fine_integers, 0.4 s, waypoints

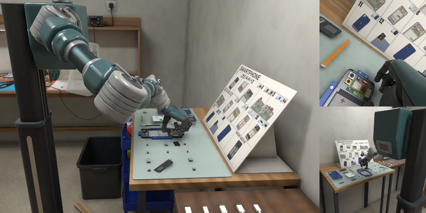R 458 -70 870, 1 5 -100, 100 0 1, 25, tips 16 19 107, 16 75 108, 7 44 73, -10 40 65, -22 39 59. Base. Camera 308 -979 1306, 9 94 -33, 100 -8 2
45806,-7008,87034,-22004,-21925,-666,2517,1592,1906,10730,1626,7468,10776,651,4377,7328,-974,4010,6519,-2168,3948,5906,0,0,0

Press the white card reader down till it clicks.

43014,-6905,87635,-21119,-20966,-156,3813,1442,1045,11411,1526,8363,11500,652,4384,7342,-978,4012,6500,-2152,3952,5923,-1,-3,1
